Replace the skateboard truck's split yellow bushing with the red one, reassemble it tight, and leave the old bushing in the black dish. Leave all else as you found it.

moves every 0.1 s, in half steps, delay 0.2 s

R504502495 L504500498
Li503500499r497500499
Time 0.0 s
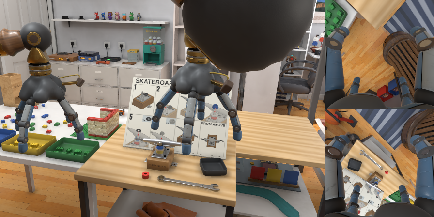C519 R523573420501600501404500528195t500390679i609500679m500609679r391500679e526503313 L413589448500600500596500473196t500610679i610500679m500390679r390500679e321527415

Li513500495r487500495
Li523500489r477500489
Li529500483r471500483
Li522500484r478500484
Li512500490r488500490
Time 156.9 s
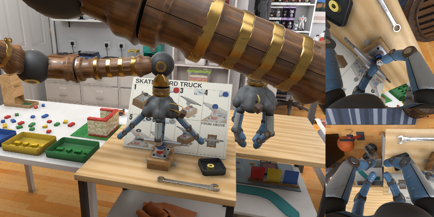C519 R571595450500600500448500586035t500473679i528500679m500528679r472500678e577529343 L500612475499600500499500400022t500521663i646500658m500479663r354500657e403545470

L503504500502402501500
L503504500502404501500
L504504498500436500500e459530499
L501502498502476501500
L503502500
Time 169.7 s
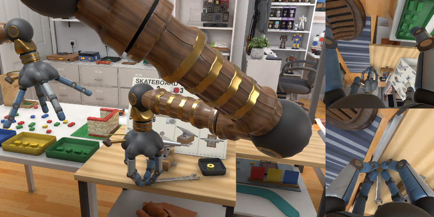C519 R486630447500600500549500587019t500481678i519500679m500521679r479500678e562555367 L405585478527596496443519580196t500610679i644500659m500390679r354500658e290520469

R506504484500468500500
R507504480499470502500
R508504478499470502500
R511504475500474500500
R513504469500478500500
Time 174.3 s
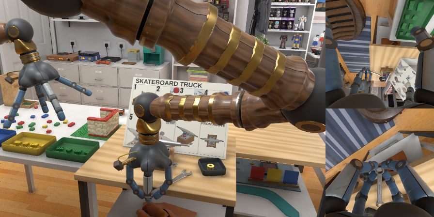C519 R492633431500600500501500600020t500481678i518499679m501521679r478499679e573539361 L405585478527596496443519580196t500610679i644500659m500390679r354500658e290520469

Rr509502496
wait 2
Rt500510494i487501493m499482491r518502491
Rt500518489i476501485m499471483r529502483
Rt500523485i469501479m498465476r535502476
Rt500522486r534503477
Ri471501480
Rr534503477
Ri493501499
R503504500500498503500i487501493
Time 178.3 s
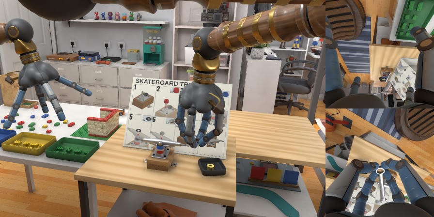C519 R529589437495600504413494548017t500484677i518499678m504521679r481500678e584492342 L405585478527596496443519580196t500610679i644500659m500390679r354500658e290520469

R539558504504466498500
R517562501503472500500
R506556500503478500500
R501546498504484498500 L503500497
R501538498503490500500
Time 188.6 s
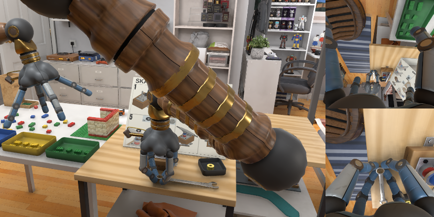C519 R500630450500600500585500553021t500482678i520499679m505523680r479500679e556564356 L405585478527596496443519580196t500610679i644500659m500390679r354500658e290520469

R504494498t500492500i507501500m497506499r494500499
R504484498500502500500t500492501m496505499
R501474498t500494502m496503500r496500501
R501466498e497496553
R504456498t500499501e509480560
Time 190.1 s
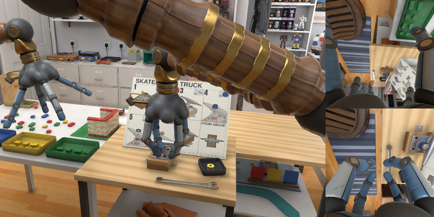C519 R505597436501600501585499553036t500473679i527500679m500528679r472500679e574537350 L405585478527596496443519580196t500610679i644500659m500390679r354500658e290520469

R513478472e518456552
R512482476e510478550
R511486481
R508494488499500502500
hold
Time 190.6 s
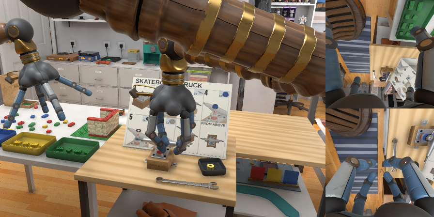C519 R508588428501600501585499553036t500473679i527500679m500528679r472500679e578526342 L405585478527596496443519580196t500610679i644500659m500390679r354500658e290520469

hold
hold
hold
hold
hold
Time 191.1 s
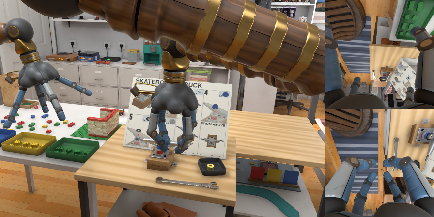C519 R509587427500600500585500553036t500473679i527500679m500528679r472500679e578525340 L405585478527596496443519580196t500610679i644500659m500390679r354500658e290520469

hold
hold
hold
hold
hold
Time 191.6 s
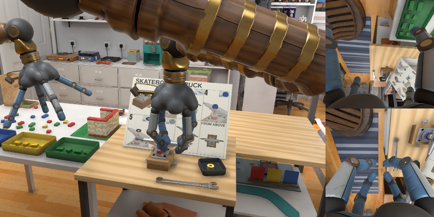C519 R509587427500600500585500553036t500473679i527500679m500528679r472500679e578525340 L405585478527596496443519580196t500610679i644500659m500390679r354500658e290520469

hold
hold
hold
hold
hold
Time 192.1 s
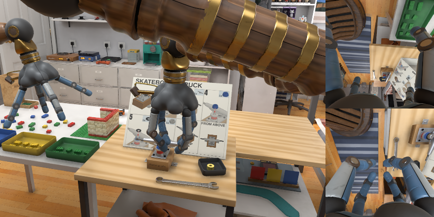C519 R509587427500600500585500553036t500473679i527500679m500528679r472500679e578525340 L405585478527596496443519580196t500610679i644500659m500390679r354500658e290520469

done
